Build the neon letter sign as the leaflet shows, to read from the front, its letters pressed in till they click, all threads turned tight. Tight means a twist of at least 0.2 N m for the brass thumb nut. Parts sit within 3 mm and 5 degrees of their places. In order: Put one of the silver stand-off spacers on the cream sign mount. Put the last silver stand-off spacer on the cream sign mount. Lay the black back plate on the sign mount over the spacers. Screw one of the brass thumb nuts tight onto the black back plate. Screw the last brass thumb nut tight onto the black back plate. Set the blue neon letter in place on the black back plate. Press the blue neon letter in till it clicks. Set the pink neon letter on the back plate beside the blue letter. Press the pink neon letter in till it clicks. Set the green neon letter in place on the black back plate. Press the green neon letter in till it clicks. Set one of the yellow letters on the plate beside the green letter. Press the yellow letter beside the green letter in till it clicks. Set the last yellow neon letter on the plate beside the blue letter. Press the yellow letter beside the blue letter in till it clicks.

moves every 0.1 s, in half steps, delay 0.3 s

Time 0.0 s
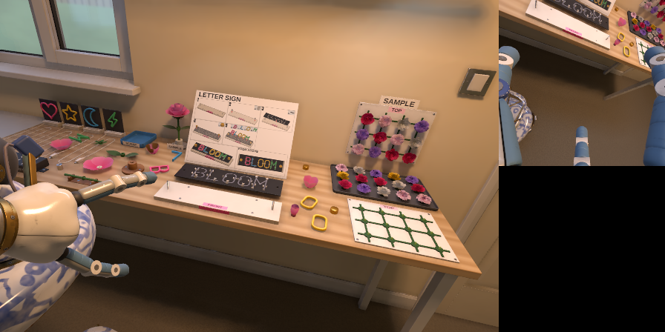C530 R453573332532552579592502461142t500418647i571541647m429541647e375491312

hold
R504498505t500506500i495497500m505497500
R511498512t500512500i490494500m510494500
R512498511t500511500i490494500m510494500
R507498505t500509499i491495499m509495499
Rt500506500i491495500m509495500
Rt500505500i490495500m510495500
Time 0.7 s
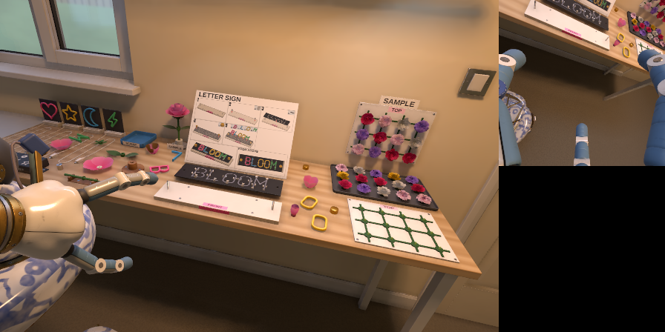C530 R454573334532552579592502461130t500427647i563536647m437536647e375491312

Rt500506500i490494500m510494500
R500500503500498500500t500507500i490494500m510494500
R505498512497494500500t500508500i490494500m510494500
R514494528492484499500t500508500i490494500m510494500
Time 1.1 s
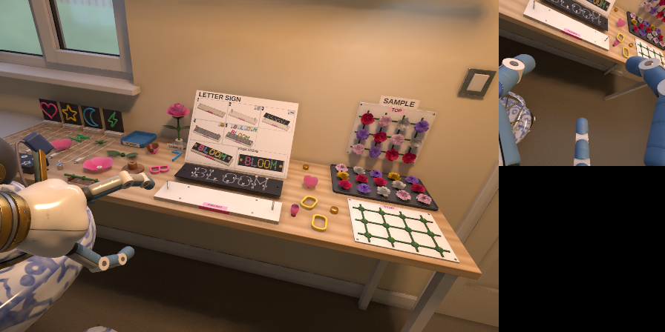C530 R455573334532552579592502461107t500436647i552530647m448530647e376491312

R521490551485472498500t500508500i490494500m510494500
R525486571480462496500t500508500i490494500m510494500e536488517
R525482595476452494500t500508500i489494500m511494500e543488518
R522478619472442490500t500511500i489494500m511494500e548484527
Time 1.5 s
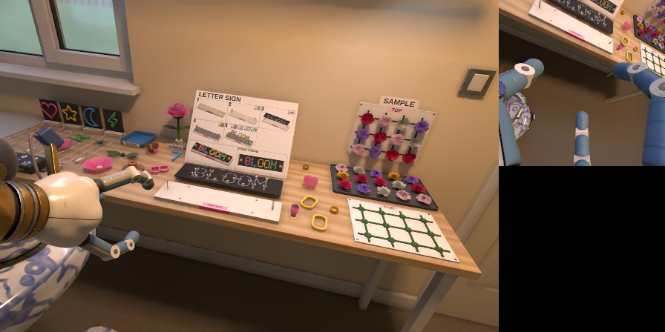C530 R456572338525556579595500469082t500445647i540523647m460523647e378490313

R510478645470434487500t500512500i489494500m511494500e551482540
R492478667469426482500t500512500i494496500m506496500e549484550
R465476688467418478500t500512500i495497500m505497500e544484560
R431478704468412472500t500513500i496498500m504498500e536484569
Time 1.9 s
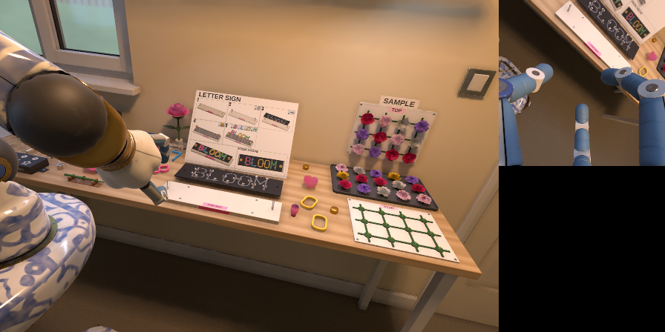C530 R460569356503568573600493503059t500455647i529517647m471517647e387487318

R389480711474406467500t500504499i493496498m507496498e525486574
R340484706480400465500t500515494i479488489m521488489e509490577
R299490689484398463500t500504500i501500500m499500500e493492583
R297510669490398458500t500508498i493496497m507496497
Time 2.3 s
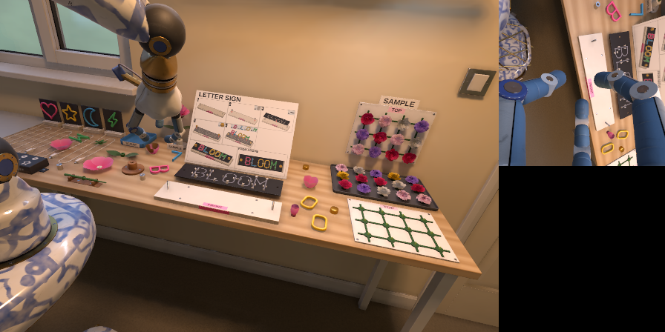C530 R449565401477588542571487569034t500473647i521512647m479512647e397483332

R335536649496406456500t500497503i510506505m490506505
R366562633497414460500i507504503m493504503
R370580616498418470500e439530625
R360594598499420477500e443540614
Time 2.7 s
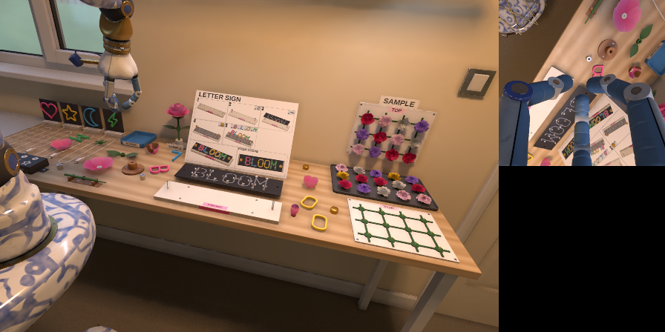C530 R409565439485598513499487599015t500481645i512507643m488507643e395481353

R354602577497424484500e443546602
R353606557496430490500e443552590
R361604536496436495500e447554576
R371598520497444500500e453554562
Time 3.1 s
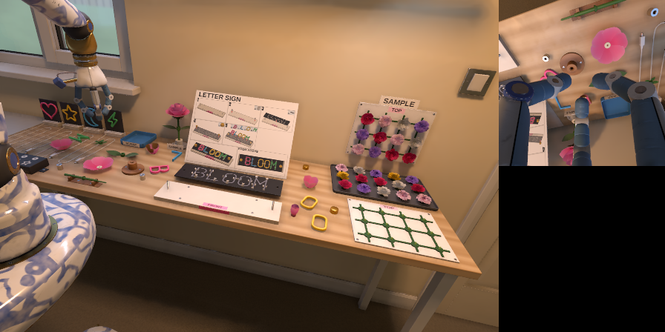C530 R380584462502600505440497580029t500477647i519511647m481511647e381487381

R386588506497452503500e462550551
R404576499497460505500
R425560494497470505500
R447542494498480504500
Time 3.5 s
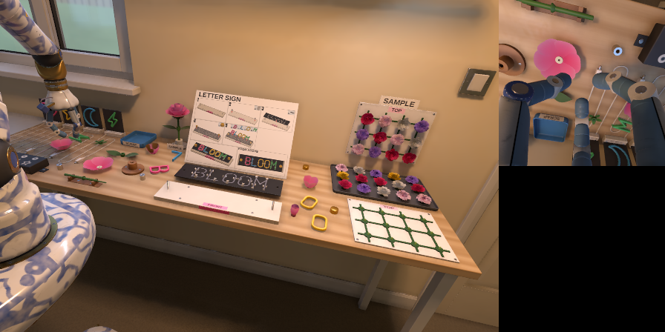C530 R351606468504600502411502546029t500477647i520511647m480511647e369499398

R469524495500488503500
R487510498500494503500
hold
hold
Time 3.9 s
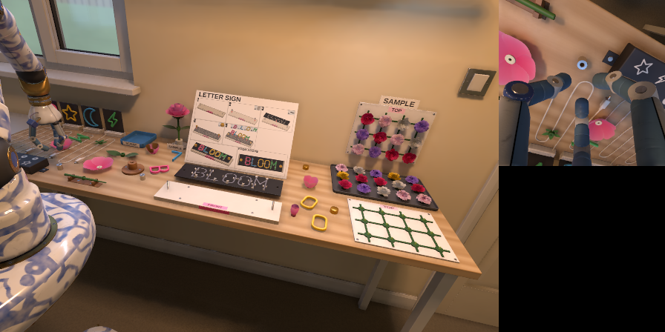C530 R337617467501600500404501528029t500477647i520511647m480511647e363508405

hold
hold
R503512500
R506528500
R508544501
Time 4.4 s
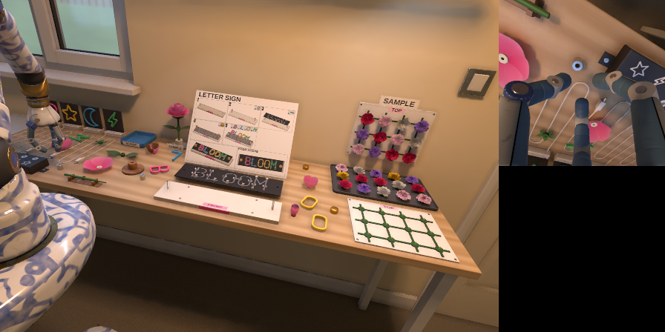C530 R335618467500600500403500525029t500477647i520511647m480511647e362509406

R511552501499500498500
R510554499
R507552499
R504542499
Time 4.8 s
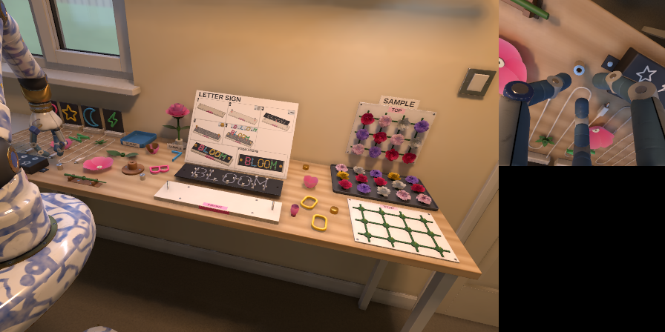C530 R336624467500600500403500525029t500477647i520511647m480511647e362511408

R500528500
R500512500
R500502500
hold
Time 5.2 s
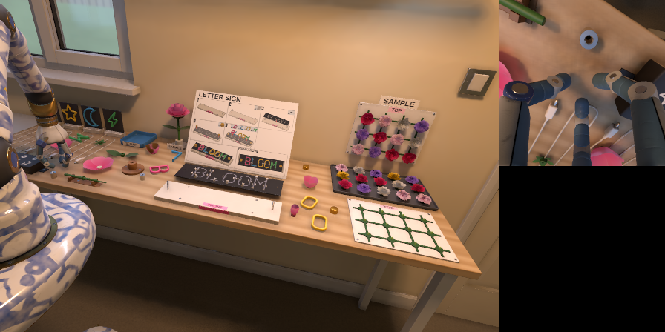C530 R338635467501600499403501525029t500477647i520511647m480511647e361517412

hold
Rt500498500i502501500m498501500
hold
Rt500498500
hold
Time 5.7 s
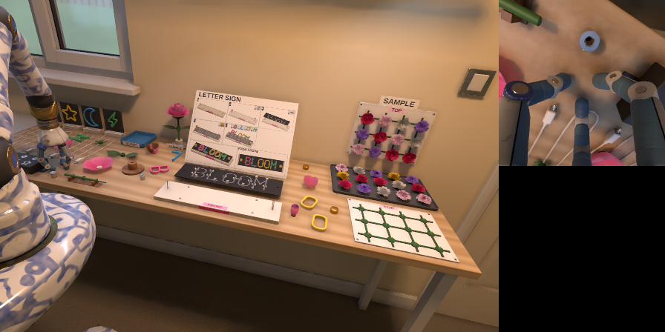C530 R337636467501600499403501525031t500476647i520512647m480512647e361517413

R500490500
R500472500
R500456497500508500500
R500446497500520500500
R500444494500538500500
R502444487500558500500
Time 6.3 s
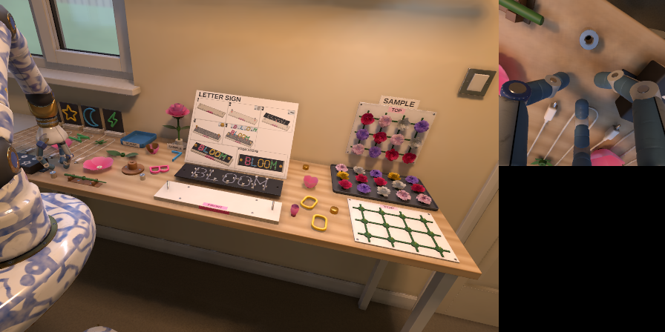C530 R337634467501600499403501525034t500475647i521512647m478512647e361516412

R503452476500570500500
R507466462500576500500
R507480457500570500500
R507492454500556500500
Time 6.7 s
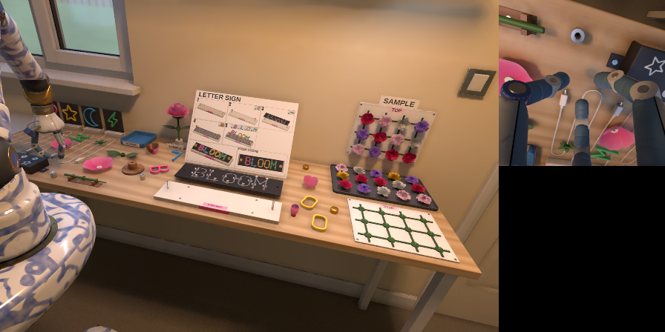C530 R338623466501600499411501545034t500475647i521512647m478512647e361509406

R506504461500536500500
R505512472499516498500
R502514485
R500508494
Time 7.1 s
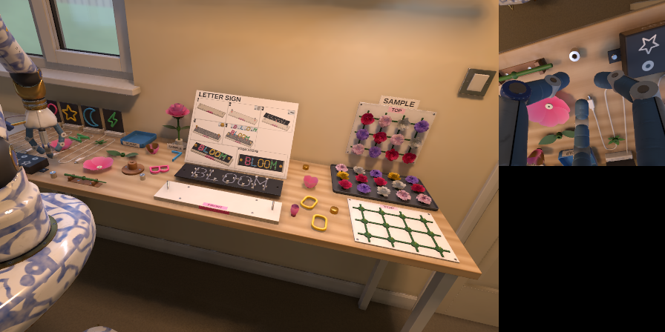C530 R339617456500600500450500587034t500475647i521512647m478512647e360502397

hold
hold
R500512500t500501500i499500500m501500500
R500526500t500504498i495497498m505497498
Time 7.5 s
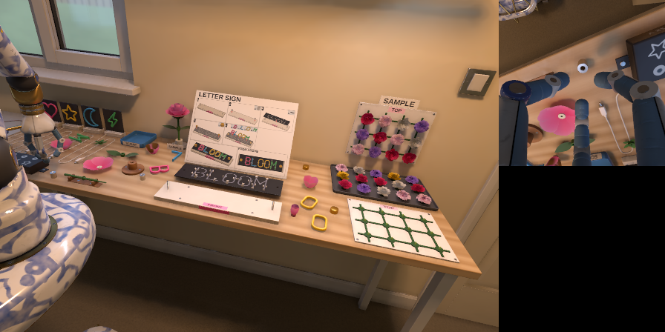C530 R340619452501600500456501590034t500475647i521512647m478512647e359501395

R503540500498500501500t500502500i499499500m502499500
R503550500500500503500t500504499i495497498m505497498
R500554500t500507497i491495496m508495496e486528523
R500550500t500499501i501501501m498501501e483526520
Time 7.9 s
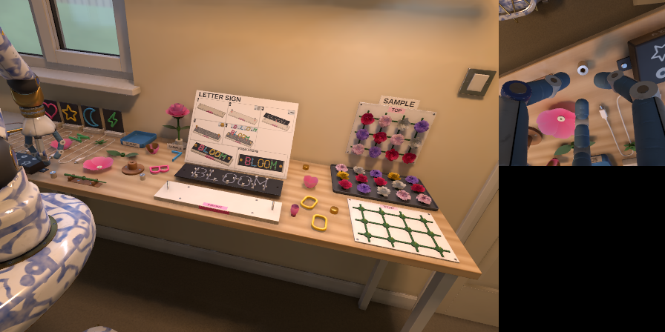C530 R340622452501600499456501590031t500476646i520512646m480512646e358503397

R500538500
R503524500
R502512499m498501501
hold
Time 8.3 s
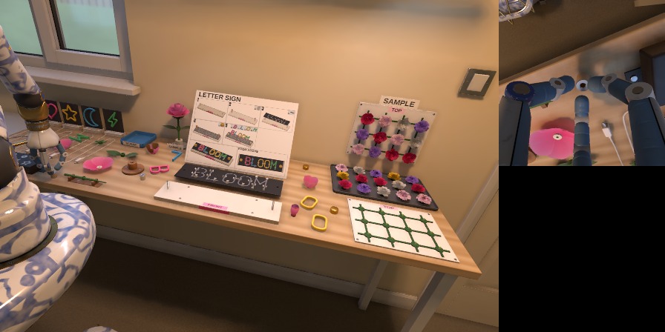C530 R340632452500600499456501590018t500482644i514508644m486508644e356508402

hold
hold
Rt500506500i495497500m505497500
hold
